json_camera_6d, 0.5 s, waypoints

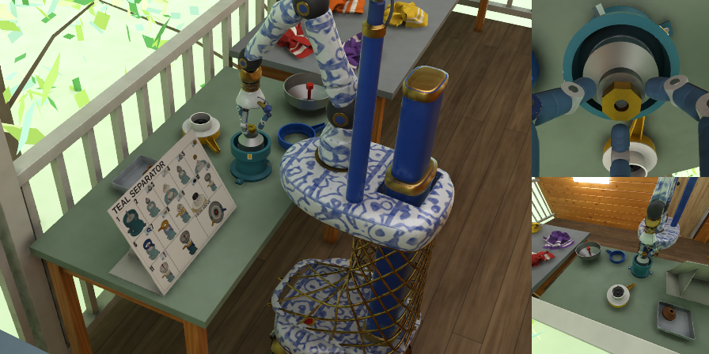R -49 -167 2271, 0 77 64, -99 9 -11, 47, tips 0 -31 147, 27 16 147, -27 16 146. Base. Camera 2242, 1 -77 -64
{"arm": {"position": [-0.049, -0.167, 2.271], "rotation": [0.140, 0.633, -0.762, -0.990, 0.085, -0.111], "gripper": 0.047, "thumb": [0.000, -0.031, 0.147], "index": [0.027, 0.016, 0.147], "middle": [-0.027, 0.016, 0.146]}, "base": [0.000, 0.000, 0.000]}

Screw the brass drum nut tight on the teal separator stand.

{"arm": {"position": [-0.049, -0.167, 2.272], "rotation": [0.952, 0.199, -0.233, -0.307, 0.607, -0.733], "gripper": 0.047, "thumb": [0.000, -0.032, 0.147], "index": [0.027, 0.016, 0.147], "middle": [-0.027, 0.015, 0.146]}, "base": [0.000, 0.000, 0.000]}
